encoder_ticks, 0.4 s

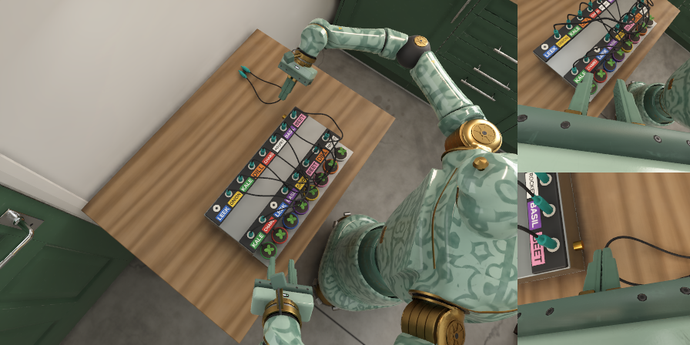R joints 99 53 -84 72 -82 82 -84, 631 -273 86, 17 63 -76, 96 -27 -1, 0. L joints 131 74 -87 109 -74 92 -61, 459 249 291, 18 -69 -70, -97 -26 0, 30. Torso joints 225. Base. Camera 522 321 1030, 8 -32 -95, -92 -38 5
3173,2647,1089,2871,1114,2984,1087,0,3534,2887,1061,3284,1206,3094,1359,30,225,0,0,2048

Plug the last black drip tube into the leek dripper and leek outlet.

3293,2599,1095,2767,1074,3080,1141,0,3524,2882,1060,3296,1205,3074,1377,30,225,0,0,2048
